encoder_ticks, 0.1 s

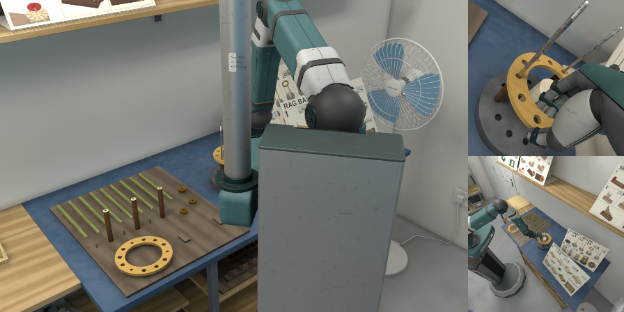R joints -31 59 107 -23 2, 521 296 974, -1 1 -100, 87 50 0, 23, tips 15 26 124, 25 64 126, 6 64 125. Torso joints 888. Base. Camera -846 -12 1764, 85 21 -48, 23 -97 -2
1696,2715,3266,1790,2066,23,15,26,124,25,64,126,6,64,125,888,0,0,2048

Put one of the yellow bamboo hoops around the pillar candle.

1695,2725,3261,1782,2067,8,17,47,118,23,51,122,5,55,122,888,0,0,2048
